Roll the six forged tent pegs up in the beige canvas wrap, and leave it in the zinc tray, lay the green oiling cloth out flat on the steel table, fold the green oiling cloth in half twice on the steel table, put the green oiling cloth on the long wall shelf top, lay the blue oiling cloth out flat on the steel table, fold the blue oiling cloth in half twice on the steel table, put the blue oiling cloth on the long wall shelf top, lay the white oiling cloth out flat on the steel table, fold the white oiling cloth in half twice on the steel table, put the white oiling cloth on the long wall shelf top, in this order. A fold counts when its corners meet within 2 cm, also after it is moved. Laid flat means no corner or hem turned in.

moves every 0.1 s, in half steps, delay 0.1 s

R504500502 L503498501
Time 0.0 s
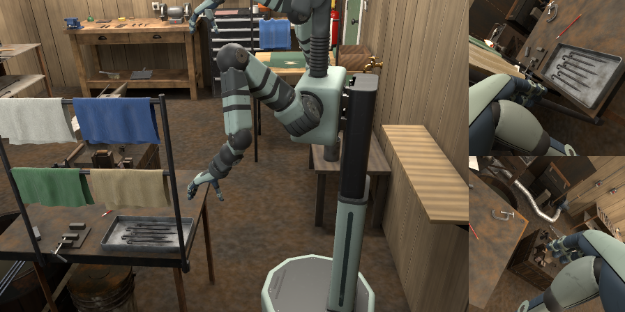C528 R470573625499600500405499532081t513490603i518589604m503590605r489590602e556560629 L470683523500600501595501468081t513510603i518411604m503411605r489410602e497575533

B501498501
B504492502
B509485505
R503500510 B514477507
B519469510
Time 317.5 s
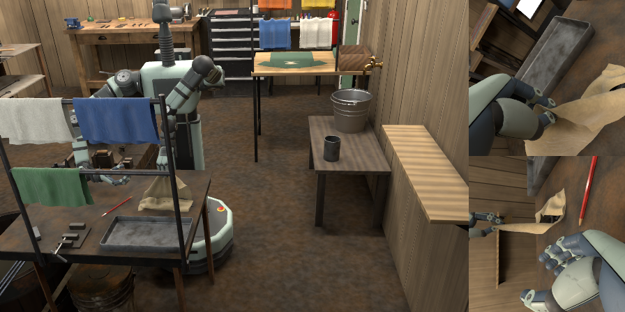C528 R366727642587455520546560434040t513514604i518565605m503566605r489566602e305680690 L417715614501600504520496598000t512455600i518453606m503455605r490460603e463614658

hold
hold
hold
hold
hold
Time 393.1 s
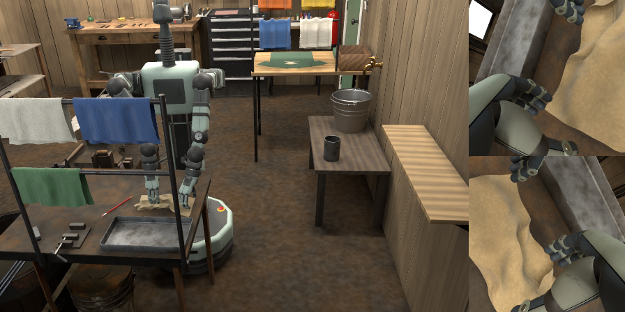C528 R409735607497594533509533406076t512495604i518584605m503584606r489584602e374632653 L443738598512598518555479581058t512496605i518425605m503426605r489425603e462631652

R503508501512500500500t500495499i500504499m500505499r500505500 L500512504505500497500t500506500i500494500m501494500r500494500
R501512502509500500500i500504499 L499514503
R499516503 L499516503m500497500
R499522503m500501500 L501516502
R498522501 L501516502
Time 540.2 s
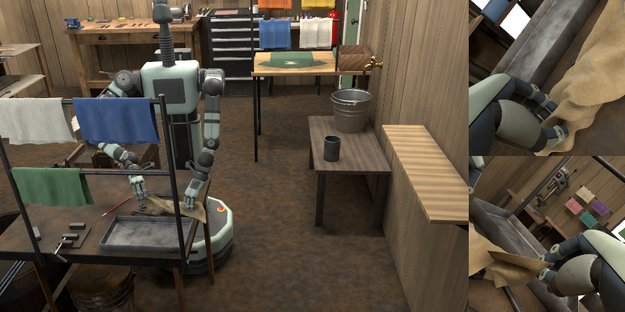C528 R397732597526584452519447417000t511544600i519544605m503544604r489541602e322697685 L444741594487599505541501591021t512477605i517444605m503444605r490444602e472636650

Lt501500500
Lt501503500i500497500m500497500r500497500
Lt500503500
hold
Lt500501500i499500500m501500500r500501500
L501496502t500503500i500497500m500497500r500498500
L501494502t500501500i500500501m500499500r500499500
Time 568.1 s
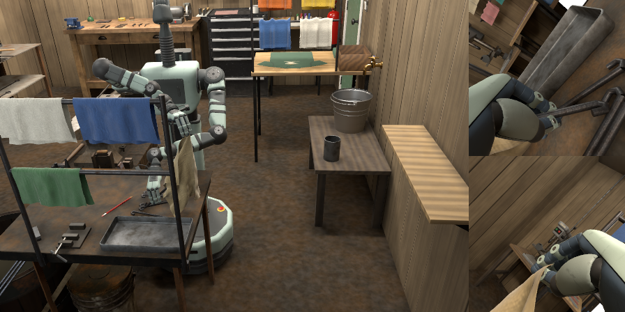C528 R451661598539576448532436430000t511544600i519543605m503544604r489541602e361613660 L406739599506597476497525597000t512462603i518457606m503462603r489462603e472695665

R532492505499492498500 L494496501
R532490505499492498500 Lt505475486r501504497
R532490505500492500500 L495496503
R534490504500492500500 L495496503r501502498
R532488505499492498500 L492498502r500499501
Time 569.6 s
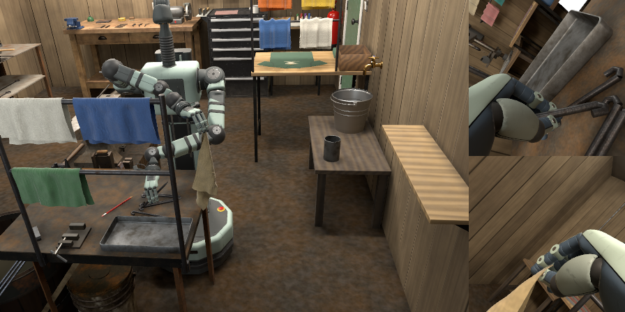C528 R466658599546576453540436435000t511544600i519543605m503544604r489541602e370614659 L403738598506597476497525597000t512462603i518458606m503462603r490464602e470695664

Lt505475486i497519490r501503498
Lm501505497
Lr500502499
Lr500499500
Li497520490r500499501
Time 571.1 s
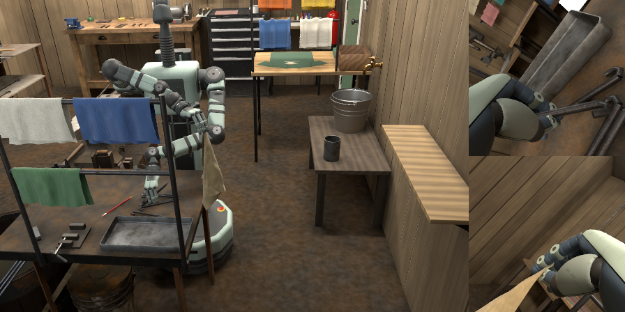C528 R466658599546576453540436435000t511544600i519543605m503544604r489541602e370614659 L403738598506597476497525597000t511461603i518458605m502462603r490464601e470695664

Lr500501499
hold
hold
hold
Lr500499501
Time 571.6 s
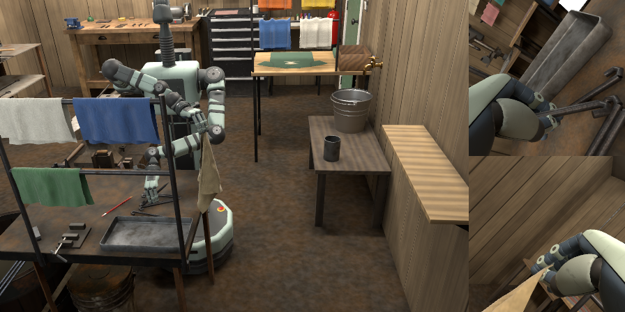C528 R466658599546576453540436435000t511544600i519543605m503544604r489541602e370614659 L403738598506597476497525597000t511461603i518458605m502462603r490465600e470695664

hold
hold
Lr500501499
hold
Lt507475486
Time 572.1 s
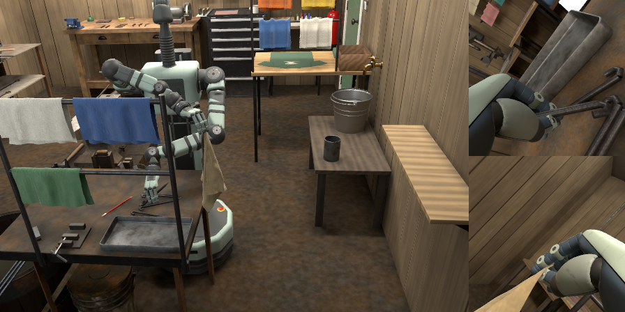C528 R466658599546576453540436435000t511544600i519543605m503544604r489541602e370614659 L403738598506597476497525597000t511461603i518459605m502462603r490464601e470695664

hold
Lr500499501
hold
hold
Lr500501500
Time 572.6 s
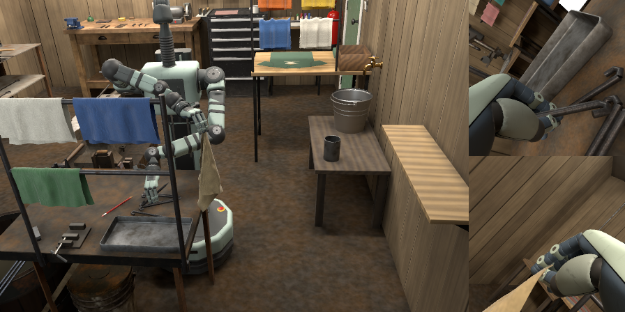C528 R466658599546576453540436435000t511544600i519543605m503544604r489541602e370614659 L403738598506597476497525597000t512461603i518458605m502462603r490464601e470695664

hold
hold
hold
hold
hold
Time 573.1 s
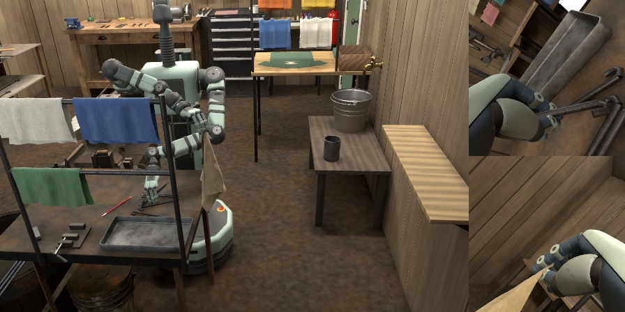C528 R466658599546576453540436435000t511544600i519543605m503544604r489541602e370614659 L403738598506597476497525597000t512461603i518458605m502462603r490464601e470695664

hold
hold
hold
hold
hold
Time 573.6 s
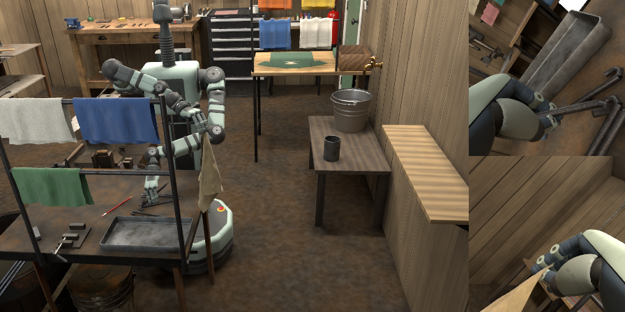C528 R466658599546576453540436435000t511544600i519543605m503544604r489541602e370614659 L403738598506597476497525597000t512461603i518458605m502462603r490464601e470695664

hold
hold
hold
hold
hold
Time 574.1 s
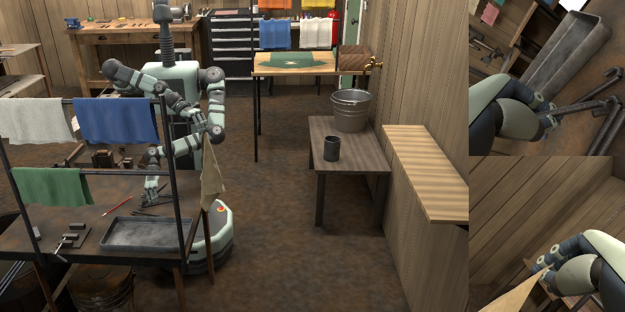C528 R466658599546576453540436435000t511544600i519543605m503544604r489541602e370614659 L403738598506597476497525597000t512461603i518458605m502462603r490464601e470695664

hold
hold
hold
hold
hold
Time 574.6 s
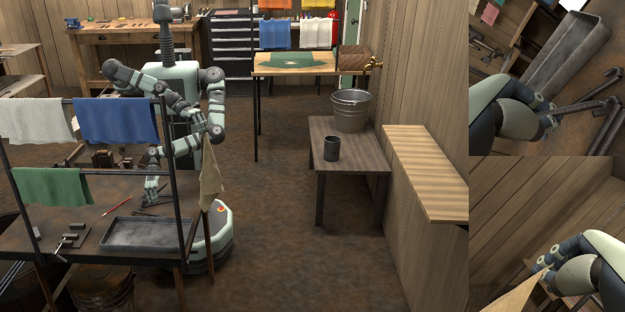C528 R466658599546576453540436435000t511544600i519543605m503544604r489541602e370614659 L403738598506597476497525597000t512461603i518458605m502462603r490464601e470695664

hold
hold
hold
hold
hold
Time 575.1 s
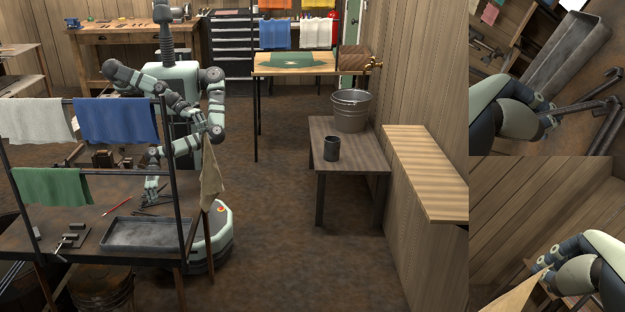C528 R466658599546576453540436435000t511544600i519543605m503544604r489541602e370614659 L403738598506597476497525597000t512461603i518458605m502462603r490464601e470695664

hold
L503498501501500502500
L507498501502502503500
L511498499504504507500
L516498496505506513500
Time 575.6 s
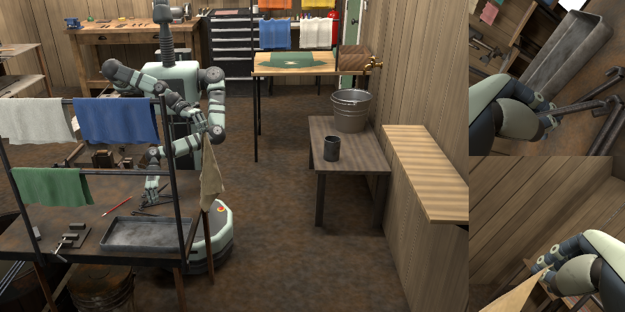C528 R466658599546576453540436435000t511544600i519543605m503544604r489541602e370614659 L404738598505597476497524597000t512461603i518458605m502462603r490464601e471695665

L521500493506506515500
L522500494507508517500i497521489
L521502493507508517500t507476486
L519506494507506517500e510524526
L518512495506506515500
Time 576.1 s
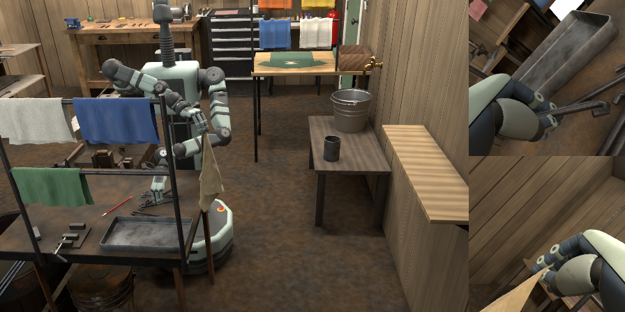C528 R466658599546576453540436435000t511544600i519543605m503544604r489541602e370614659 L409739596490598482501518598000t512461603i518458605m502462603r490464601e478700670

L517518497508506514500r500501499
L515520498507504512500
L512520500506504510500
L507514501504502507500r500499500e508496498
L503508501e508492493
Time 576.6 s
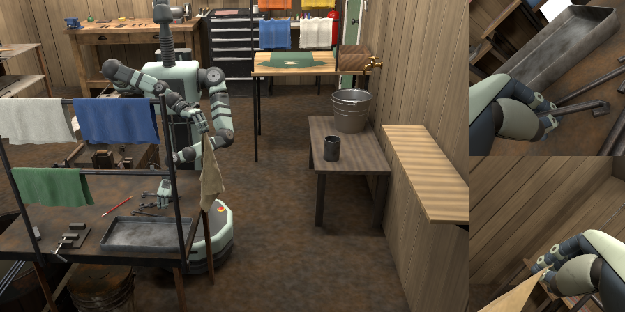C528 R466658599545576453540436435000t511544600i519543605m503544604r489541602e370614659 L413743595478597490504512599000t512461602i518458605m502462603r490465600e480704675

L501504502501500502500e503494494
hold
hold
hold
Lt508476486
L498496501
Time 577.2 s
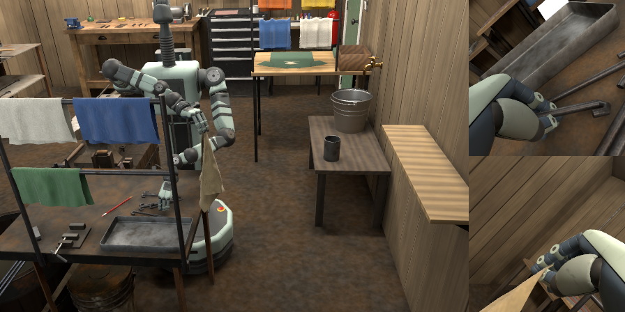C528 R466658599545576453540436435000t511544600i519543605m503544604r489541602e370614659 L413745595475596491504510599000t512461602i518458605m502462603r490464601e481703674

hold
L498496501
hold
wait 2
Lt504487494i498511495m501502499
Lt501500500i500501500m500501500
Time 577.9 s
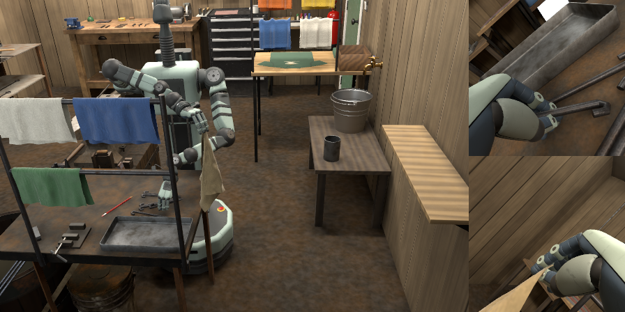C528 R466658599545576453540436435000t511544600i519543605m503544604r489541602e370614659 L413745595475597491504510599000t512461602i518458605m503462603r490464601e481703674

Lt500501500i501500500m500499500r500499500
hold
Lt500500499i500501500m500498500r500498500
Lt500501500i500500499r500498500
Lt500504500i500496499m499495500r500495500
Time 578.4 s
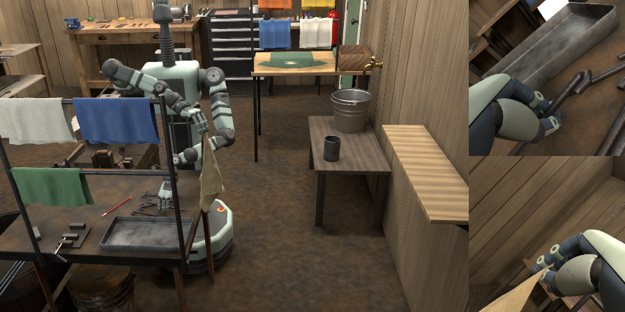C528 R466658599545576453540436435000t511544600i519543605m503544604r489541602e370614659 L413745595475596491504510599000t512464603i518456606m502460603r490462601e481703674

Lt500510501i500489499m499489501r500490501
Lt500514502i500487499m500486502r499483502
Lt500516501i500488499m500488501r499482501
Li499494500m501491501r500489500
Lt500504500
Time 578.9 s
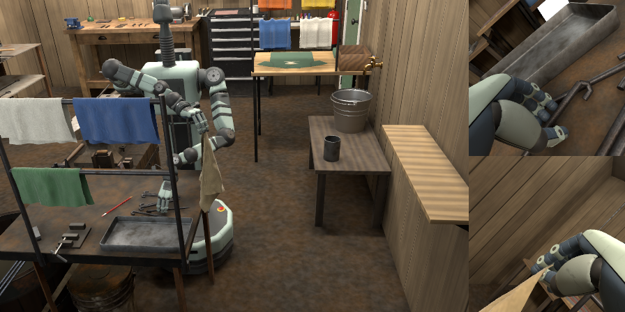C528 R466658599545576453540436435000t511544600i519543605m503544604r489541602e370614659 L413745595475596491504510599023t512479604i518442605m502445605r489443602e481703674

Lt501499500
Lm501499500
hold
hold
R499496503 L499492503
R497494502501500497500 L499482503t500501500i500499500m500499500r500499500e505492493
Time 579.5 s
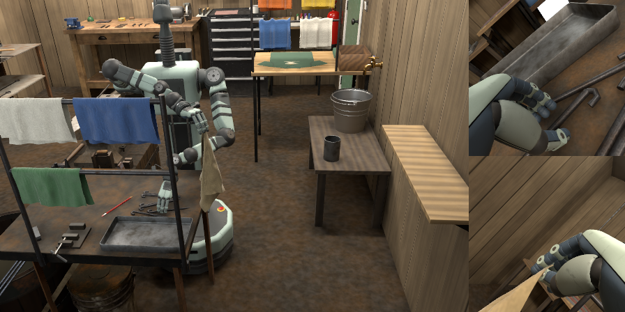C528 R466658599545576453540436435000t511544600i519543605m503544604r489541602e370614659 L413745595475597491504510599027t513480604i517441605m503441605r490441602e481703674

R494490501502502492500 L503466505e511484487
R493488499505504488500 L504454507498500501500t500502500i500498500m500498500r500498500e514482485
R490486499506506485500 L506452510498500504500e520484491
R487486501507508480500 L509456516495498507500t500502500m500498500e528488496
R481486499510508476500 L514462524493494513500i500499500r500499500e540490505
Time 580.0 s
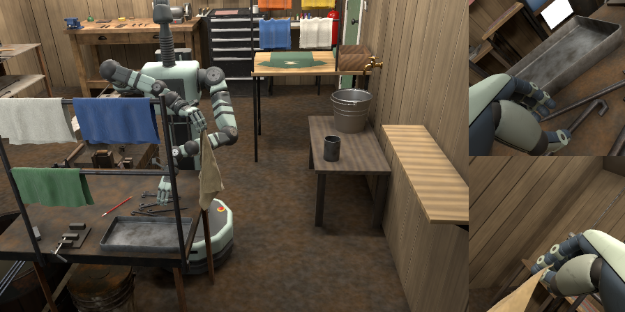C528 R464656598551573454532435431000t511543601i519543605m503544604r489541602e368615659 L414735597473596489503512599030t513482604i517439605m503439605r490439602e484700671

R477488497510510473500 L519470530493492516500t500502500i500499500m500498500r500499500e551492513
R472488495511510471500 L522474536492494518500m500499500r500499500
R470488496511510471500 L525478541490494519500i500498500m500499500r500498500
R468486495511510471500e465526490 L527478547490494519500t500501500m500499500
R468490495511510471500 L528480549492494518500t500502500
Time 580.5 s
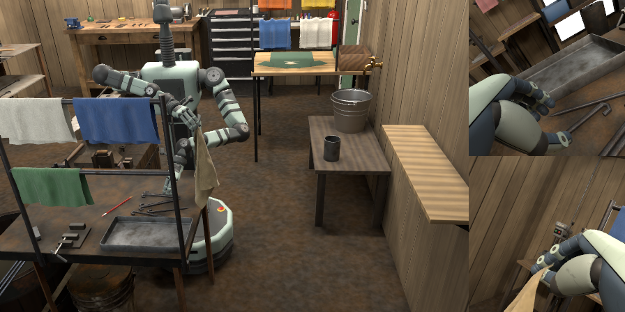C528 R458652597565562456508437423000t511543601i519543604m503544604r489541602e360618657 L420727605460589480495520598034t513484604i517437605m503437605r489437602e498699676

R465490495511510471500 L527482547491494517500m500499500
R463490496509510472500 L526484545489492518500i500499500m500498500r500499500
R462492498510510473500 L526484545490492519500e541498548
R462492498512510473500 L523486544492494518500t500501500i500498500r500498500e535502549
R465492499511510471500 L517486539489494518500i500499500
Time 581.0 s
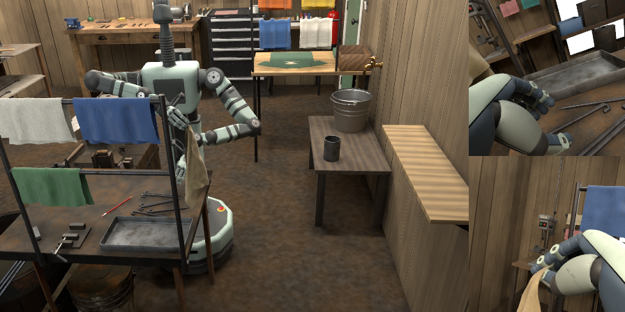C528 R449650595575548455485445418000t511543601i519542604m503544604r489541602e350624656 L427722617447579470485526595038t512485604i517436605m503435605r489435602e512699688

R464496502511510471500 L513486532489492518500t500502500i500499500m500499500
R464496502511510471500 L509486525491492517500
R466498505512510473500 L505486520491494517500i500499500
R467496507509510472500 L501484518489494518500
R466498505509510472500 L500484516492494518500r500499500
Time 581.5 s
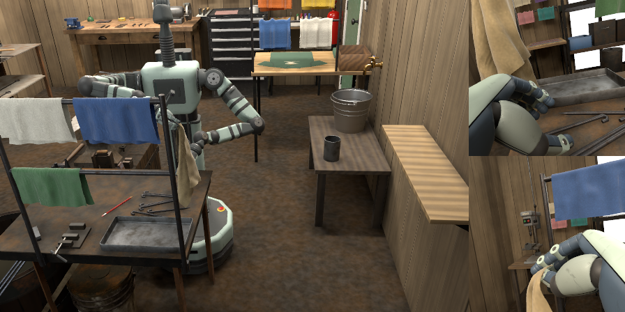C528 R440648595581532452465461415000t511543601i519542604m503544604r489541602e342630656 L430719624437567461475530592041t512487604i517434605m503434605r489434602e517700698

R468498504511510471500 L500486516492494518500
R468498504512510473500 L501486513491494517500
R467498507512510473500 L499486514491494517500
R467496507511510471500 L499486514491494517500i500499500m500499500
R467498507511512471500 L499488514491492517500e486520524
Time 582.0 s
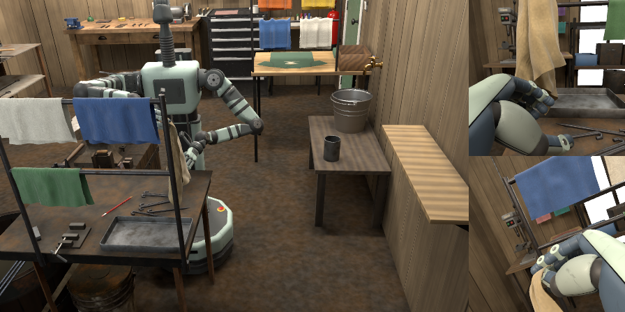C528 R431648596583514446448483416000t511543601i519542604m503544604r489541602e335637656 L430714627429552452464532587041t512487604i517434605m503434605r489433602e515704705

R467498507509510472500 L501488513491492517500t500501500e486518524
R467498507510510473500e480536505 L501488513491494517500e489516520
R467498507512510473500 L500488512490494515500r500499500e489512518
R466498505511510471500 L500488512493494516500e486512515
R466498505511510471500 L497488511493494516500
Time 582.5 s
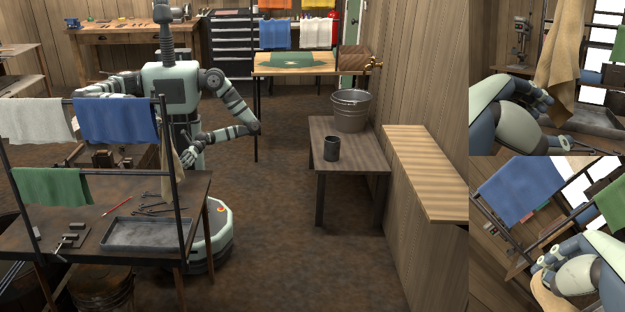C528 R423647597580500440440504420000t511543601i519542604m503544604r489541602e331645657 L430711630426538444454533583042t512488604i517433605m503433605r489433602e513708710

R467498507511510471500 L499490510491494517500
R467498507511510471500 L499490510491494517500i500499500m500499500
R467498507509510472500 L499490510491494517500
R465498508510510473500 L498490508491494517500t500501500r500499500
R465498508512510473500 L498492508491494517500
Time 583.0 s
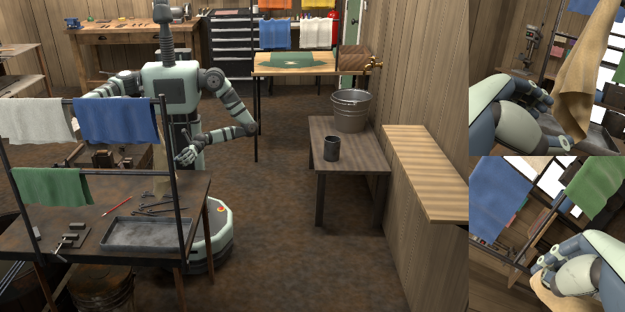C528 R414647598572485432437528428000t511543601i519542604m503544604r489541602e327655660 L430708632425522438445531577043t512488604i518433605m503433605r489432602e509711713

R467498507511510471500 L498492508493494516500
R467498507509510472500 L497492506493494516500
R467496507509510472500 L498492504491494517500
R469498506510510473500 L498494504493494516500
R473498506509508479500 L498496504493496513500
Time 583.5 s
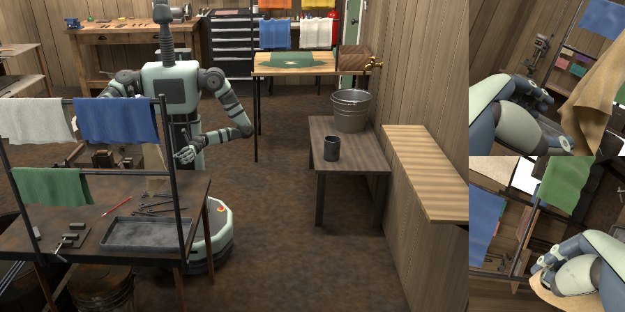C528 R403647599559475423442553438000t511543601i519542604m503544604r489541602e329678665 L430705633427505432436527572044t512489604i518433605m503432605r489432602e503715716

R481498506506506485500 L498498504496496509500
R489498504502504492500 L499496503496498505500
R495496503502502495500
hold
hold
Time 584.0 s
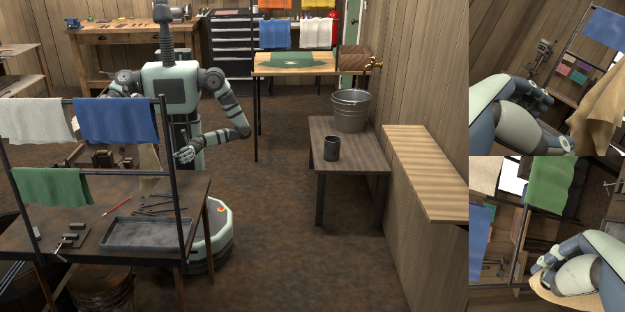C528 R400646600554473420445560442000t511543601i519542604m503544604r489541602e331684666 L429705633428500431434527570044t512489604i518433605m503432605r489432602e501716717

hold
hold
hold
hold
R501498502
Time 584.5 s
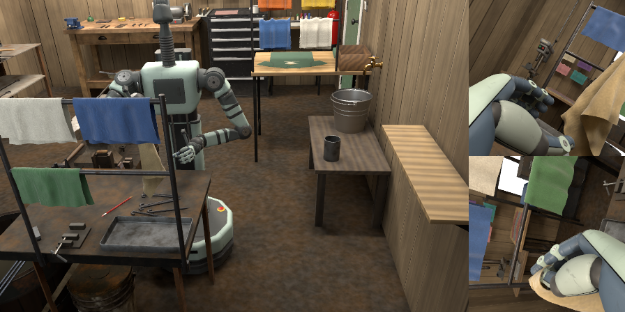C528 R400646600554473420444560442000t511543601i519542604m503544604r489541602e332684666 L429705633428500431434527570044t512489604i518433605m503432605r489432602e501716716

hold
hold
hold
hold
hold
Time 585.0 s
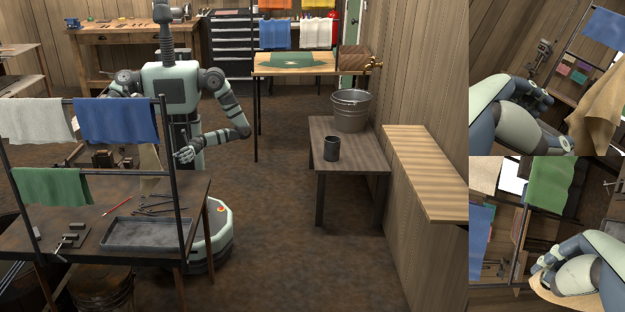C528 R400646600554473420444560442000t511543601i519542604m503544604r489541602e332684666 L429705633428500431434527570044t512489604i518433605m503432605r489432602e501716716

hold
hold
hold
hold
hold
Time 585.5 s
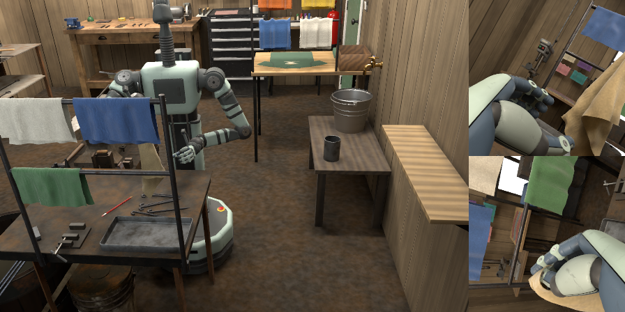C528 R400646600554473421444560442000t511543601i519542604m503544604r489541602e332684666 L429705633428500431434527570044t512489604i518433605m503432605r489432602e501716716

hold
hold
hold
hold
hold
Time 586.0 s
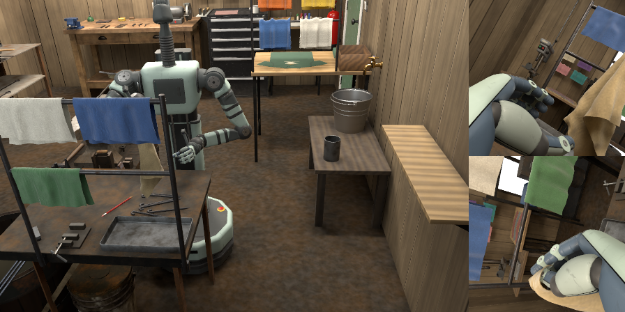C528 R400646600554473421444560442000t511543601i519542604m503544604r489541602e332684666 L429705633428500431434527570044t512489604i518433605m503432605r489432602e501716716

hold
hold
hold
hold
hold
